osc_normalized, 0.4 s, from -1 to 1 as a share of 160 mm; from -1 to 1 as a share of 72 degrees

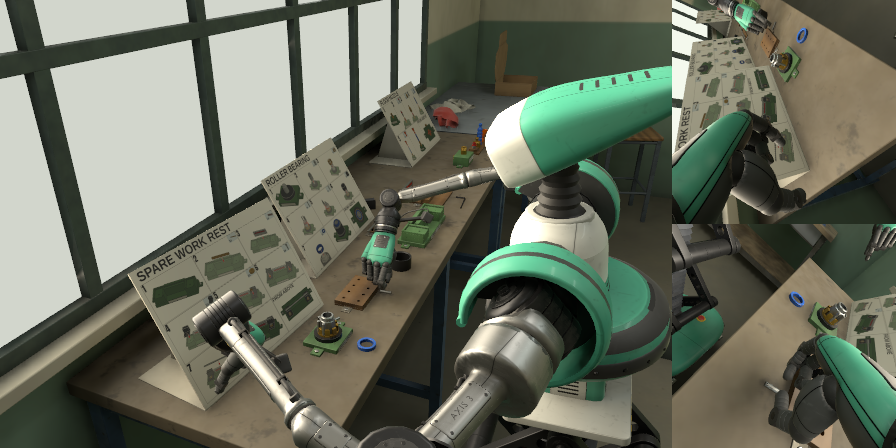R 436 -279 19, -2 5 -100, -9 99 5, 6, tips 18 31 106, 18 61 107, 6 43 74, -10 40 66, -21 39 59. L 496 283 147, 42 7 -91, -2 100 6, 39, tips 15 -10 125, 15 -83 126, 6 -44 74, -10 -40 66, -22 -39 59. Base. Camera -14 896 782, 40 -81 -42, -90 -43 -3

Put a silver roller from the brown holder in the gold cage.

[0.001, 0.000, -0.034, 0.000, 0.000, 0.000, 0.85, 0.000, 0.000, 0.000, 0.000, 0.000, 0.000, 0.000, 0.000, 0.000, 0.000, 0.000, 0.000, 0.000, 0.000, 0.000, 0.000, 0.000, 0.000, 0.000, 0.000, 0.000, 0.20, 0.000, 0.000, 0.000, 0.000, 0.000, 0.000, 0.000, 0.000, 0.000, 0.000, 0.000, 0.000, 0.000, 0.000, 0.000, 0.000, 0.000, 0.000]
